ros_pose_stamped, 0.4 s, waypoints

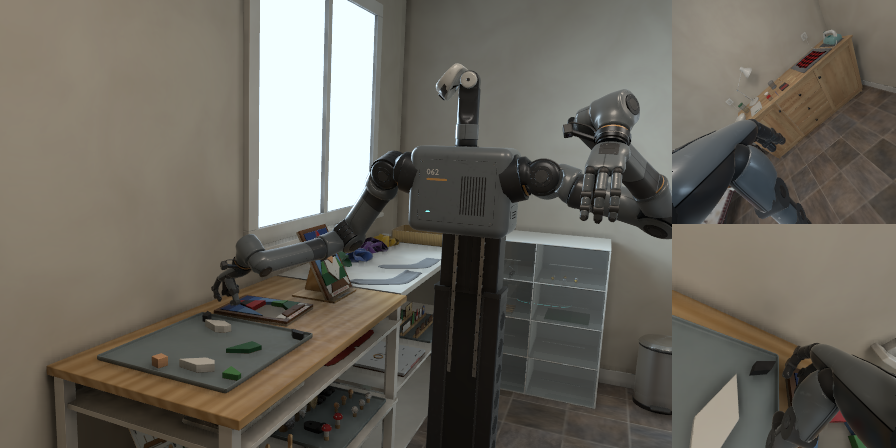R 272 -678 69, 0 -1 -100, -36 -93 1, 29, tips 17 15 108, 27 78 109, 6 44 75, -13 40 66. L 479 371 476, 0 0 -100, -100 0 0, 96, tips 17 13 122, 29 -106 123, 6 -107 125, -18 -107 121. Base. Camera 1663 438 603, -87 -46 -15, -47 88 3
right_pose: {position: {x: 0.2717, y: -0.6775, z: 0.0693}, orientation: {x: 0.983, y: -0.181, z: 0.001, w: 0.003}}
right_gripper: {position: 0.0293}
right_thumb: {thumb_x: 0.0170, thumb_y: 0.0150, thumb_z: 0.1078}
right_index: {index_x: 0.0268, index_y: 0.0777, index_z: 0.1092}
right_middle: {middle_x: 0.0056, middle_y: 0.0438, middle_z: 0.0747}
right_ring: {ring_x: -0.0131, ring_y: 0.0401, ring_z: 0.0662}
left_pose: {position: {x: 0.4788, y: 0.3710, z: 0.4763}, orientation: {x: 0.707, y: -0.707, z: 0.000, w: 0.000}}
left_gripper: {position: 0.0960}
left_thumb: {thumb_x: 0.0169, thumb_y: 0.0127, thumb_z: 0.1219}
left_index: {index_x: 0.0291, index_y: -0.1060, index_z: 0.1235}
left_middle: {middle_x: 0.0056, middle_y: -0.1069, middle_z: 0.1246}
left_ring: {ring_x: -0.0180, ring_y: -0.1070, ring_z: 0.1210}
base: {forward: 0.0000, left: 0.0000, turn_left: 0.000}

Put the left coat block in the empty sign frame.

right_pose: {position: {x: 0.3172, y: -0.6586, z: 0.0695}, orientation: {x: 0.992, y: 0.124, z: 0.006, w: 0.001}}
right_gripper: {position: 0.0295}
right_thumb: {thumb_x: 0.0169, thumb_y: 0.0150, thumb_z: 0.1076}
right_index: {index_x: 0.0262, index_y: 0.0778, index_z: 0.1091}
right_middle: {middle_x: 0.0056, middle_y: 0.0439, middle_z: 0.0741}
right_ring: {ring_x: -0.0133, ring_y: 0.0401, ring_z: 0.0655}
left_pose: {position: {x: 0.4795, y: 0.3707, z: 0.4764}, orientation: {x: 0.707, y: -0.707, z: 0.000, w: 0.000}}
base: {forward: 0.0001, left: 0.0000, turn_left: 0.000}
